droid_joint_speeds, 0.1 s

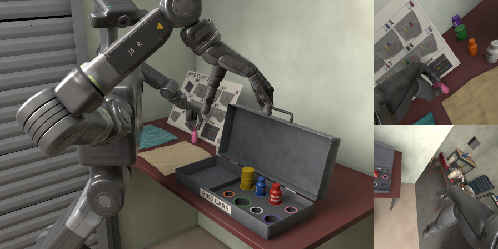R joints 30 110 14 102 111 -90 16, 315 -447 488, 0 0 -100, 100 0 0, 96, tips 15 -12 123, 21 106 124, 4 106 125, -13 107 122, -28 104 102. L joints 59 115 -94 117 49 -23 62, 267 556 76, 5 -8 -100, -89 -45 0, 14, tips 16 -32 125, 23 -61 126, 6 -62 126, -10 -41 66, -21 -39 60. Torso joints 305. Base. Camera 206 -1221 736, 1 94 -34, 100 -2 -2

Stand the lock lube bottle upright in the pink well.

[0.00, 0.00, 0.00, 0.00, 0.00, 0.00, 0.00, 0.00, 0.000, 0.000, 0.000, 0.000, 0.000, 0.000, 0.000, 0.000, 0.000, 0.000, 0.000, 0.000, 0.000, 0.000, 0.000, 0.00, 0.00, 0.00, 0.00, 0.00, 0.00, 0.00, 1.00, 0.000, 0.000, 0.000, 0.000, 0.016, 0.001, -0.010, -0.003, 0.004, 0.000, 0.000, 0.000, 0.000, 0.000, 0.000, 0.000, 0.000, 0.000, 0.00]
